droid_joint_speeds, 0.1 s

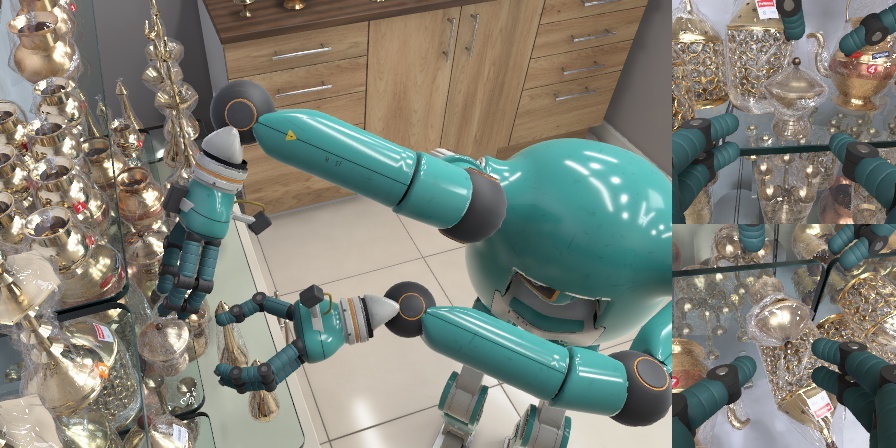R joints 155 13 89 83 89 90 66, 585 -436 110, 61 -15 -78, 57 77 30, 40, tips 0 -29 145, 12 28 147, -12 28 147. L joints 125 9 -62 67 -153 35 -30, 577 -371 33, 58 -81 -10, -81 -58 0, 65, tips 0 42 145, 12 -40 146, -12 -40 146. Torso joints 365. Camera 901 -63 670, -64 -31 -70, -44 90 0

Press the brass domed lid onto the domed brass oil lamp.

[0.15, -0.17, -0.12, 0.42, -0.17, 0.14, -0.26, 0.68, 0.000, 0.000, 0.000, 0.000, 0.000, 0.000, 0.000, 0.000, 0.000, -0.12, 0.35, 0.06, 0.66, -0.02, 0.30, 0.08, 0.48, 0.000, 0.000, 0.000, 0.000, 0.000, 0.000, 0.000, 0.000, 0.000, 0.006]
